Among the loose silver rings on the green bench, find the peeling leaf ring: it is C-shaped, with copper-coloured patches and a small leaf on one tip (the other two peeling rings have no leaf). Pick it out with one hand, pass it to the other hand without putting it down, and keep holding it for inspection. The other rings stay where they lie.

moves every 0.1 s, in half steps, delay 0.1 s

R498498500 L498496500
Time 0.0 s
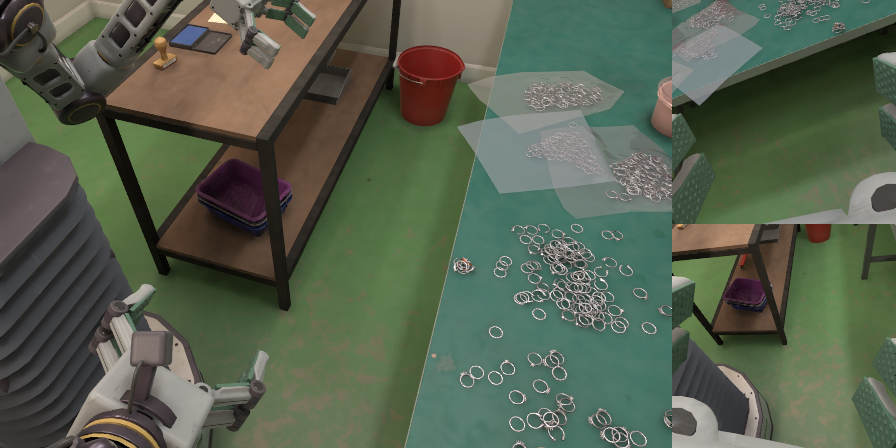C547 R466613318511547588585542467112e367613238 L481615466578548460456497410112e363656487

L505500493
L515504481502500502496
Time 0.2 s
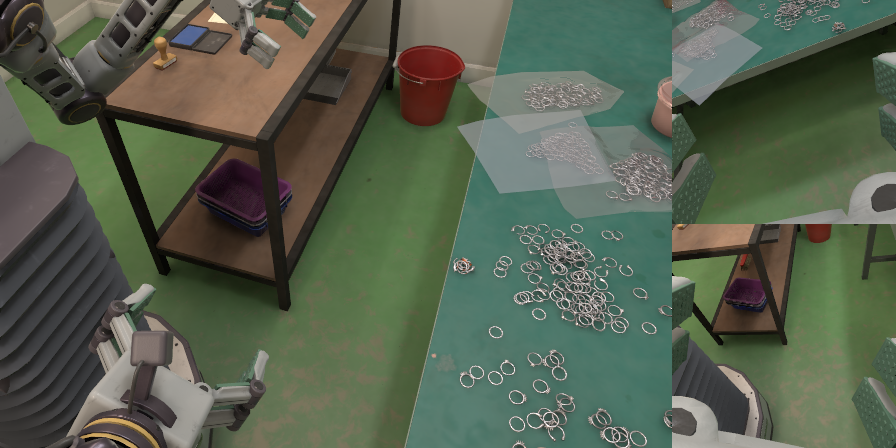C547 R466613318511547588585542467112e367613238 L482615466578548460456497410112e363656487

R498496498 L532512460503498504500
L550520443505498503494
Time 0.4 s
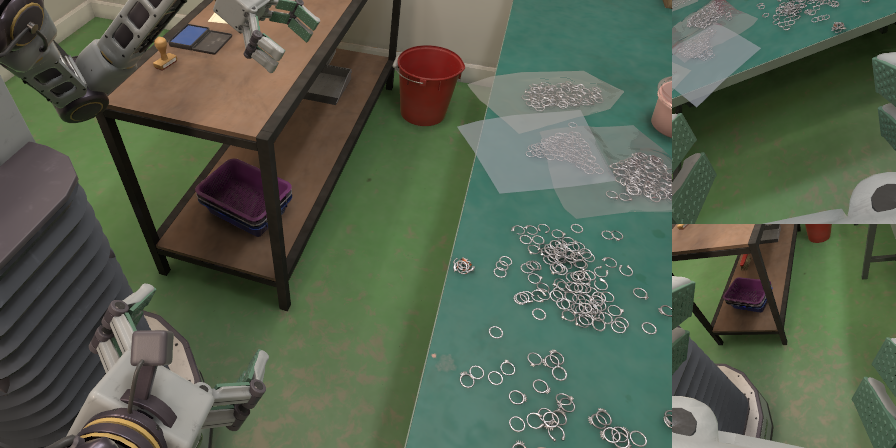C547 R466613318511547588585542467112e367613238 L484616463578549460456497410109e364655488

L562526431505498505500
L565526427505498505497
